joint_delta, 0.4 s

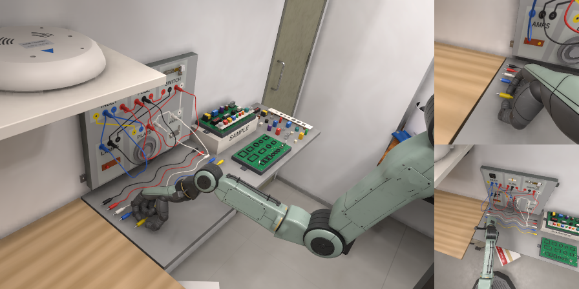R joints -50 14 87 16 -57 21, 408 541 -2, -28 40 -87, 81 59 1, 8, tips 23 37 128, 24 76 130, 8 52 90, -13 48 80. Torso joints 732. Base. Camera -302 610 790, 78 -29 -55, -26 -96 13

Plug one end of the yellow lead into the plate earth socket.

R501503494502504498492t500504501i501491500m500499499r500500500 B500500500
